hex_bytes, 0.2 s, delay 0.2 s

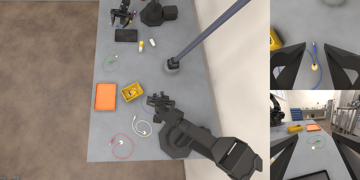R -98 703 670, -23 6 -97, -97 -4 23, 66. L 160 775 220, 10 78 62, 99 0 -16, 36. Camera 847, 2 95 31, 100 -2 0

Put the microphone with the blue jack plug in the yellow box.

8008008008008008000007E58037F87F77EE80D6E4
